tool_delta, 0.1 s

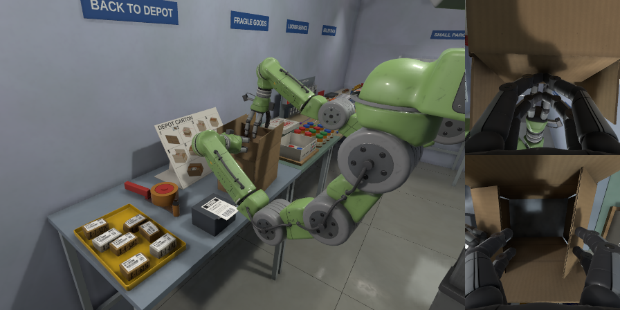R 113 359 1053, -11 99 7, 50 0 86, 100, tips 19 -56 146, 18 60 146, -18 61 146, -18 -56 146. L 49 377 945, 48 31 82, -86 -1 50, 0, tips 18 5 147, 18 -4 146, -18 -5 146, -18 5 146. Base. Camera 614, 1 41 91, 100 -3 0

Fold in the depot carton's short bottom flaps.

R498479521501500500491t500500500i500491502m500492501r500500500 L518501503500501499500t500468479i500541468m500540468r500459468 B500500500
